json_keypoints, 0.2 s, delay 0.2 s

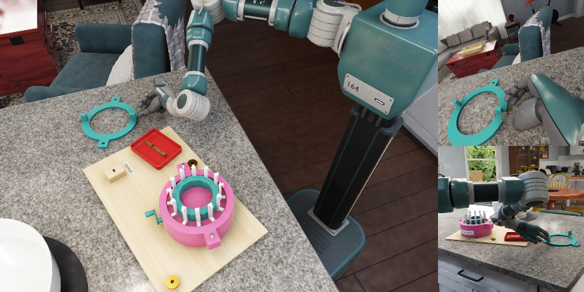R 510 -452 46, 64 -48 -60, -60 -80 0, 19, tips 15 30 125, 24 64 125, 7 64 125, -10 40 66, -21 39 60. Base. Camera 785 282 721, -41 -52 -75, -78 62 -1
{"arm": {"points": [432.6, -394.5, 118.3, 521.4, -436.3, 46.5, 498.1, -467.4, 46.4], "thumb": [15.0, 29.9, 124.6], "index": [23.7, 63.8, 125.1], "middle": [6.8, 63.6, 125.0], "ring": [-9.9, 40.1, 66.1], "little": [-21.5, 39.3, 59.7]}, "base": [0.0, 0.0, 0.000]}

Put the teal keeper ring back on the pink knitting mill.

{"arm": {"points": [449.6, -406.0, 105.0, 538.4, -447.8, 33.2, 515.2, -478.8, 33.0], "thumb": [15.2, 30.6, 123.9], "index": [24.0, 64.0, 125.6], "middle": [6.8, 63.7, 124.9], "ring": [-10.7, 40.2, 66.2], "little": [-21.3, 39.3, 59.8]}}
